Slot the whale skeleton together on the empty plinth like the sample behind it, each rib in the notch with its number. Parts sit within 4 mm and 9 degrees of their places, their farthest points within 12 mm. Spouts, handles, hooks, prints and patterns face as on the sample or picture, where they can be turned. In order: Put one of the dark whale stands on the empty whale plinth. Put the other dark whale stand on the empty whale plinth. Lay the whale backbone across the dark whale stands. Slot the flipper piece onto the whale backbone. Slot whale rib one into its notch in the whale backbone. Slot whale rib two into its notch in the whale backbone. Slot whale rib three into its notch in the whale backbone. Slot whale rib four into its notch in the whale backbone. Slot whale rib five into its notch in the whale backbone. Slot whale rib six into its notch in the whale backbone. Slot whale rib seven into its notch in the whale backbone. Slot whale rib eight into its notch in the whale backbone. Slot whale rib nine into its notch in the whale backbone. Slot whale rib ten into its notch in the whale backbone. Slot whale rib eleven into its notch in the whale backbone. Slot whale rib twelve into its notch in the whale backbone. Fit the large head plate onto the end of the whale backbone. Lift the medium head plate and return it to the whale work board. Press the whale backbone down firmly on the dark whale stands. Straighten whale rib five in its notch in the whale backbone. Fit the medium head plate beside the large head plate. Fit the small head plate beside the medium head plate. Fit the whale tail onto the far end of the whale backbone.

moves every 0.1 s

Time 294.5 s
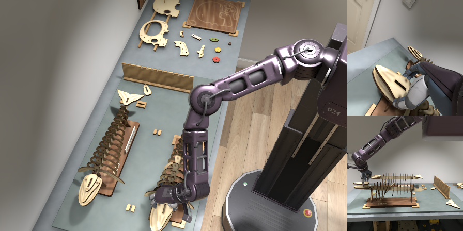C554 R487776353501600500403501526052t512507604i520570605m505572605r491536547l482535543e518689400

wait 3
R501499501
hold
hold
R501499502
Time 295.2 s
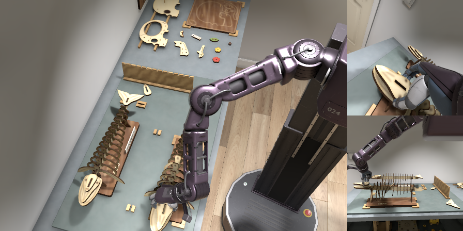C554 R487776353501600500404501526052t512507604i520570605m505572605r491536547l482535543e518690400

hold
hold
hold
R501503499501501501500
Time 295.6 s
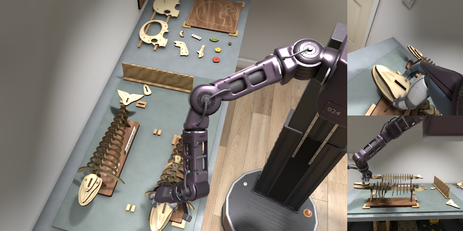C554 R487776354501600500404501526052t512507604i520570605m505572605r491536547l482535543e518690400

R501506498
R501507498500501498500
R500508500499501494500
R499510501498500491500
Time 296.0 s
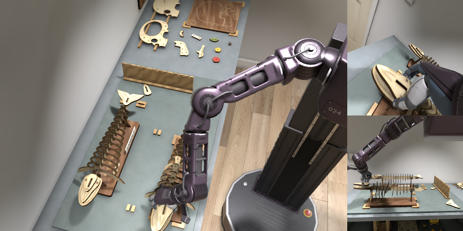C554 R487778353505600499404505528052t512506604i520569605m505571605r491536547l482535543e518691399

R498509501498500491500
R499508502499500494500
R501503500499500497500t502518495i499488499m500490499
R504500499t501510497i500490499m500490499
